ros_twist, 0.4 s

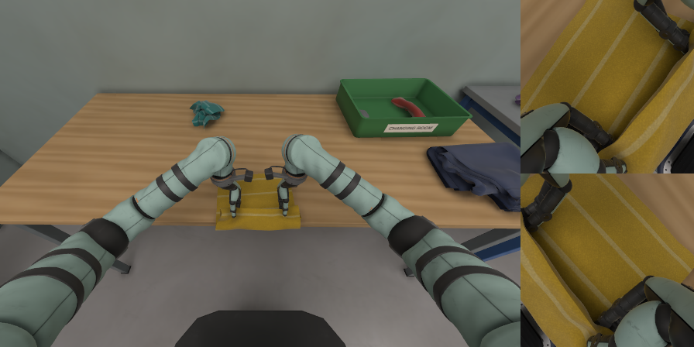R 434 -69 29, -68 0 -73, 73 14 -67, 4, tips 13 30 105, 17 46 107, 4 46 106. L 428 76 27, -68 0 -73, -73 13 67, 2, tips 13 -32 105, 18 -48 106, 3 -46 106. Base. Head 0 42. Camera 154 0 543, 63 0 -77, 0 -100 0

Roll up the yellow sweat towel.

right_twist: {linear: {x: 0.015, y: 0.001, z: -0.007}, angular: {x: -0.02, y: -0.59, z: 0.02}}
right_gripper: {position: 0.041}
right_thumb: {thumb_x: 0.001, thumb_y: -0.016, thumb_z: 0.001}
right_index: {index_x: 0.001, index_y: 0.010, index_z: -0.004}
right_middle: {middle_x: -0.001, middle_y: 0.013, middle_z: -0.001}
left_twist: {linear: {x: 0.016, y: -0.002, z: -0.002}, angular: {x: 0.02, y: -0.61, z: -0.02}}
left_gripper: {position: 0.041}
left_thumb: {thumb_x: 0.001, thumb_y: 0.016, thumb_z: 0.000}
left_index: {index_x: 0.000, index_y: -0.007, index_z: -0.004}
left_middle: {middle_x: 0.002, middle_y: -0.016, middle_z: -0.002}
cmd_vel: {linear: {x: 0.000, y: 0.000}, angular: {z: 0.000}}
head: {pan: 0.00, tilt: 0.00}
